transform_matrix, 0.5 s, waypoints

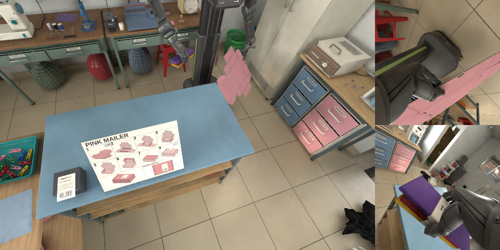R 425 -443 1062, 11 8 -99, 81 57 13, 51, tips 13 5 104, 18 68 106, 4 69 105, -10 68 103, -23 70 92. L 79 336 641, 82 -34 -46, 57 43 70, 0, tips 14 -31 104, 18 -41 105, 4 -41 105, -10 -40 102, -23 -40 91. Base. Camera 1316 -768 1777, -49 22 -84, 33 94 6
right matrix: -0.575 0.810 0.110 0.425 0.818 0.570 0.077 -0.443 -0.001 0.134 -0.991 1.062; gripper: 0.051; thumb: 0.013 0.005 0.104; index: 0.018 0.068 0.106; middle: 0.004 0.069 0.105; ring: -0.010 0.068 0.103; little: -0.023 0.070 0.092
left matrix: 0.035 0.569 0.821 0.079 0.837 0.433 -0.335 0.336 -0.546 0.699 -0.462 0.641; gripper: 0.000; thumb: 0.014 -0.031 0.104; index: 0.018 -0.041 0.105; middle: 0.004 -0.041 0.105; ring: -0.010 -0.040 0.102; little: -0.023 -0.040 0.091
base: 0.000 0.000 0.000

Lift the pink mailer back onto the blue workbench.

right matrix: -0.575 0.810 0.110 0.426 0.818 0.570 0.077 -0.443 0.000 0.134 -0.991 1.062; gripper: 0.036; thumb: 0.012 0.022 0.102; index: 0.017 0.058 0.104; middle: 0.004 0.065 0.104; ring: -0.010 0.065 0.103
left matrix: 0.036 0.567 0.823 0.079 0.835 0.435 -0.337 0.336 -0.549 0.700 -0.458 0.641; thumb: 0.018 -0.067 0.082; index: 0.015 -0.021 0.094; middle: 0.005 -0.028 0.096; ring: -0.009 -0.034 0.100
base: 0.002 0.037 0.000
